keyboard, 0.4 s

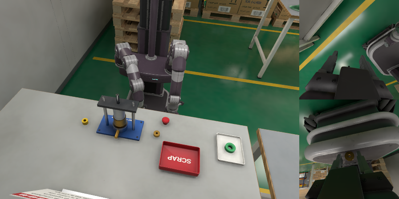R 13 1328 1109, 17 74 65, -97 1 24, 46. L 188 1078 851, 0 100 0, -49 0 87, 70. Base. Camera 1596, 3 71 70, 100 -5 0

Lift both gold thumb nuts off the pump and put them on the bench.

R> a1 w3 x40
